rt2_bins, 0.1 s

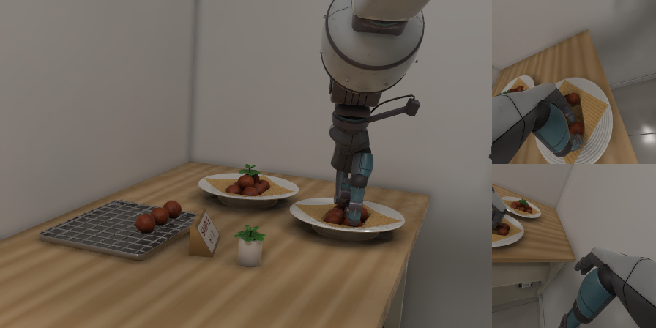R 505 63 141, 0 0 -100, 100 0 0, 119, tips 21 -14 152, 30 130 154, 6 130 155. L 582 434 40, -30 18 -94, -81 48 35, 16, tips 21 -32 153, 23 -83 155, 9 -54 86. Base. Camera -319 1208 384, 84 -50 -22, -50 -86 6

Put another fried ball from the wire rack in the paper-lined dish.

0 128 128 128 128 128 128 0 128 128 128 128 128 128 128 128 128 128 128 131 128 128 128 208 128 131 128 127 124 128 128 128 129 128 128 128
